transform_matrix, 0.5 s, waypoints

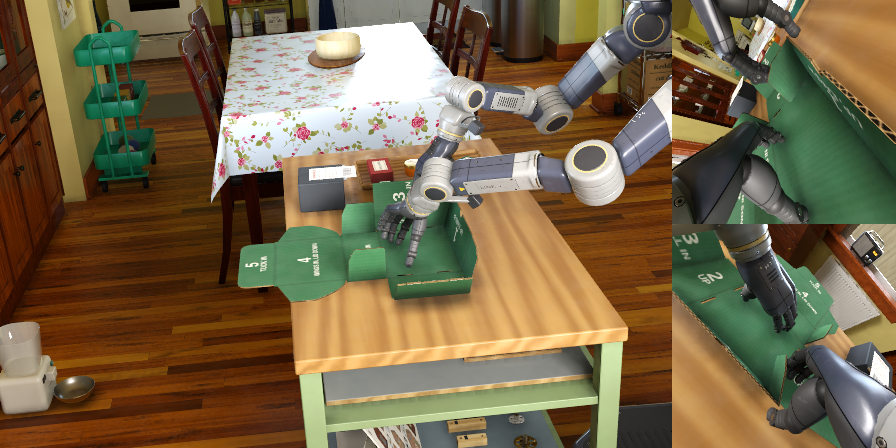R 555 -95 73, -23 -6 -97, 94 24 -24, 53, tips 15 14 125, 21 82 126, 4 80 126, -12 81 122, -28 83 109. L 663 36 16, 31 2 -95, -15 99 -3, 96, tips 15 11 122, 21 -99 126, 4 -106 125, -12 -107 121, -28 -105 102. Base. Camera 778 1797 866, 1 -91 -40, -100 2 -7
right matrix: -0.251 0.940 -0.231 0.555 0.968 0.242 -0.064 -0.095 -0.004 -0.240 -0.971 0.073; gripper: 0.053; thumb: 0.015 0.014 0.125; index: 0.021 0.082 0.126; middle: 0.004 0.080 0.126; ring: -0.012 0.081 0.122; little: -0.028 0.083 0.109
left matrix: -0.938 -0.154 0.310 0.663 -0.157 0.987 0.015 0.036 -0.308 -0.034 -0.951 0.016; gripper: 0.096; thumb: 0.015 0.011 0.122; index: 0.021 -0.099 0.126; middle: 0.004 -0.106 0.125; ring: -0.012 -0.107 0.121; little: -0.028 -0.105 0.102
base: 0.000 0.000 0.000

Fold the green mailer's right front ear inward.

right matrix: -0.240 0.943 -0.232 0.518 0.971 0.233 -0.057 -0.065 0.000 -0.239 -0.971 0.059; thumb: 0.015 0.013 0.125; index: 0.022 0.082 0.125; little: -0.027 0.083 0.109
left matrix: -0.941 -0.150 0.302 0.661 -0.146 0.989 0.035 0.039 -0.304 -0.011 -0.953 0.003; gripper: 0.084; thumb: 0.016 0.008 0.123; index: 0.023 -0.093 0.127; ring: -0.012 -0.106 0.122
